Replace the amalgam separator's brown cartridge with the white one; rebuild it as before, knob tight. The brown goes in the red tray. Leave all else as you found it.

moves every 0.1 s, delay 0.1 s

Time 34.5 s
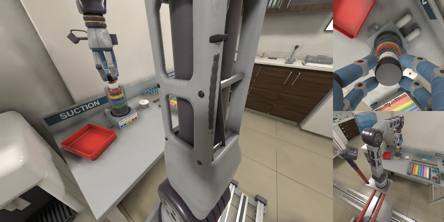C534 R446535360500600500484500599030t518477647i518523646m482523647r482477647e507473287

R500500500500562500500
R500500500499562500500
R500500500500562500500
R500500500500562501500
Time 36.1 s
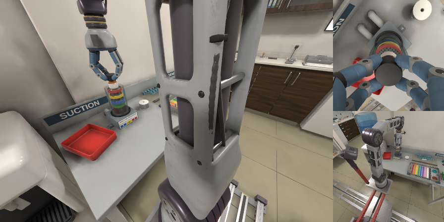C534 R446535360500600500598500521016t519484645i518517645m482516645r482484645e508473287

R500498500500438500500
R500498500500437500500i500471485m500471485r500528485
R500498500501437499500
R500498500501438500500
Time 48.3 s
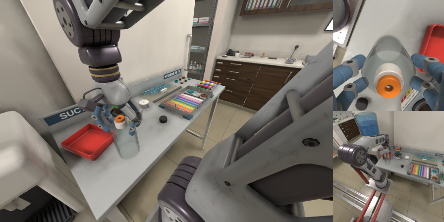C534 R467560314500600500401500516061t519462646i518539646m482539646r482461646e540476258

Rt500499500r500499500
Ri500501500m500501500
Rt500496500i500503500m500503500r500497499
Rt499492500i500508500m500508500r500493500
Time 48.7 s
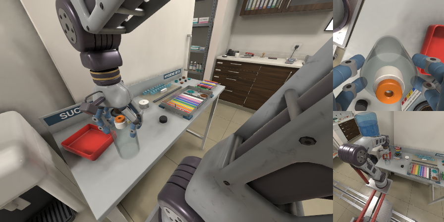C534 R467562314500600500401500516067t519459646i518542646m482542647r482459646e540476258

R500500500500500501500t499489500i500510500m500510500r500490500
Rt499489500i500511500m500511500r500489500
Rt500490500i500511500m500511500r500489500
Rt500493500r500492500
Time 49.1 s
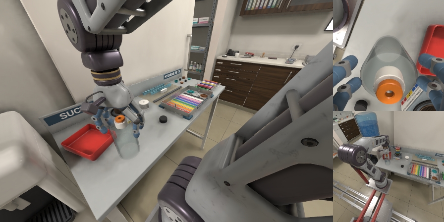C534 R467562314500600500401500516088t518448646i518552647m482552647r482449647e540476258

R500499500m500504500
R500497500
R500492500
R500483500
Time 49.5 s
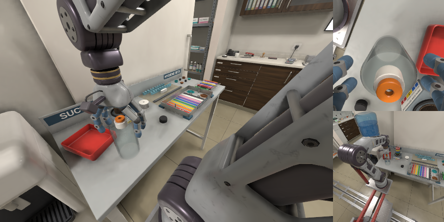C534 R467561314500600500401500516099t518442646i518558647m482558647r482443647e540476257

R500474501
R498466503
R493466509502500499500t500505500i500497500m500498500r500503500
R484473520506500498500i500495500m500496500r500504500
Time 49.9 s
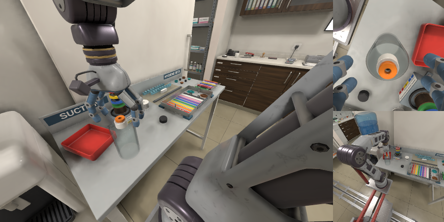C534 R466549315499600501401499516100t518442646i518558647m482558647r482442647e541476256

R476484530509500498500t500507500m500496500r500505500
R471495538511500498500t500503500i500495500m500495500r500505500
R470508539512500499500t500504500i500494500m500494500r500507500
R472524536512500499500t500506500m500491500r500505500
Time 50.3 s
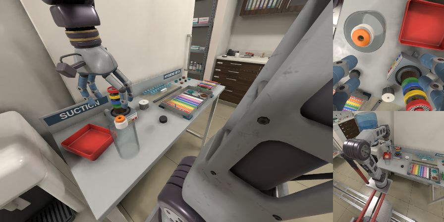C534 R456544329503599514401500516088t518449646i518552647m482553647r482448647e534474264

R476535530512500499500t500507500i500495500m500495500r500505500
R479541526512500498500t500501500i500495500m500495500r500505500
R483538521510500499500t500499500m500497500
R488530515508500499500t500500501i500497500
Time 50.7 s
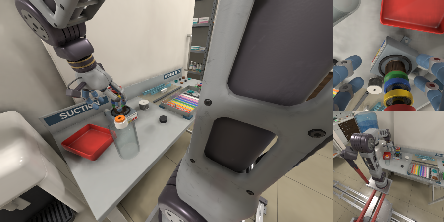C534 R447558341505595530401500516076t518454646i518546647m482546647r482454647e522472272

R493519509505500500500t500503500
R497509504t500505500i500490500m500491500r500510500
R500503501501500500500t500499500i500499500m500499500r500501500
R500500500t500501500i500501500m500501500r500499500
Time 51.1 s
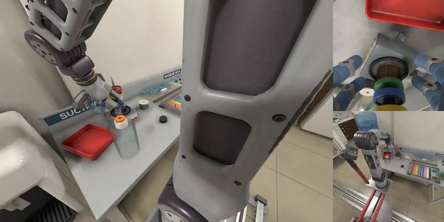C534 R444565345506594535401500516068t518457647i518541647m482541647r482459647e516472276

Rt500499500
R501501503t500501500
R502503511
R503505517
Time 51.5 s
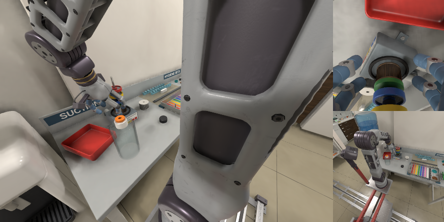C534 R444565346506593535401500516072t518456647i518544647m482544647r482457647e516472276

R504505520
R504505518t500503500i500497500m500497500r500503500
R502504515t500506500i500494500m500494500r500506500
R501503510t500509500i500490500m500490500r500510500
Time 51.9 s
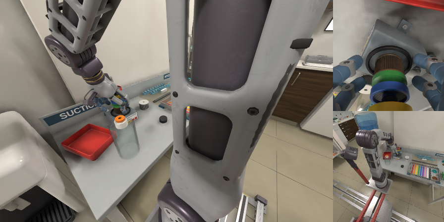C534 R446567354506594535401500516069t518457647i518543647m482543647r482457647e513472279

Rt500511500i500489500m500489500r500511500
Rt500503500i500496500m500496500r500504500
Rt500514497i500479495m500478495r500521495
Rt500528490i500460484m500458483r500542483
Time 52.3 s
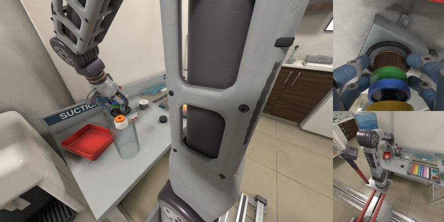C534 R446568355506593535401500516047t518468646i518531646m482535647r482465647e512472280

Rt500540480i500447468m500442467r500557467
Rt500493502i500512504m500495500r500505500
R500495499t500480508m500495501r500505501
R500489499t500480508m500494501r500506501
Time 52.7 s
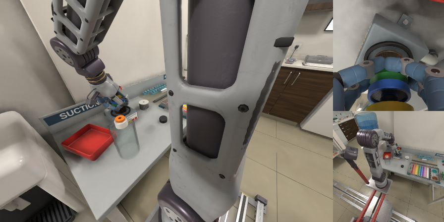C534 R446568355506593535401500516005t518485641i518507639m482534647r482466646e512472280

R500485500t500492503m500491500r500508500
R500484500m500490499r500510499
R500483500m500489498
R500483500m500488497r500512498
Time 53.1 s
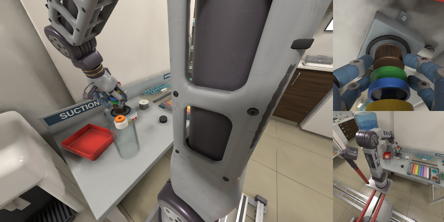C534 R446562355506593535401500516042t518471647i518529646m482535648r482466648e513472279

R500484500m500487497r500513498
R501484500m500486497
R501483500m500485497r500515497
R500484499m500484497
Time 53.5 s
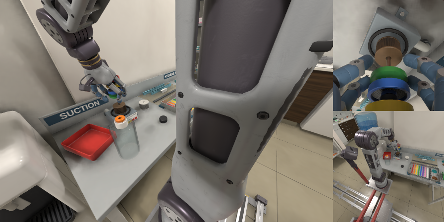C534 R446555355506593535401500516042t518471647i518529646m482534648r482466648e515472277

R500484499m500483496r500516496
R500484500m500482496r500517496
R500483500m500481495r500518495
R500482500m500480495
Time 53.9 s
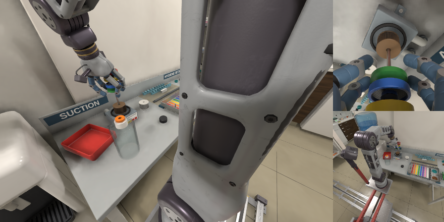C534 R446548356506593535401500516042t518471647i518529646m482534647r482466647e516472276

R500477499m500479495r500519495
R501471499m500478494r500520495
R501465499m500477494r500521495
R502461500500501500500
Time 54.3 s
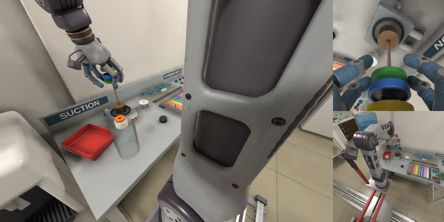C534 R446538355505593535401500516042t518471647i518529646m482534647r482467647e517472275

R508466500500504500500m500475493r500522494
R516475500500507500500m500475493r500523494
R525485500500510500500m500474493r500524494
R532492500501513500500m500473492r500524493
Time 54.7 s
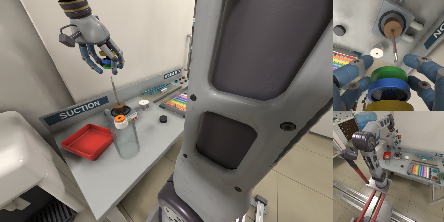C534 R451525355508594534403500523042t518471647i518529646m482534647r482467647e519472274

R534499500501516500500m500472492r500525493
R533505500500517500500r500526493
R529515501499516499500m500471491r500527492
R525524501500516499500m500470491r500528492
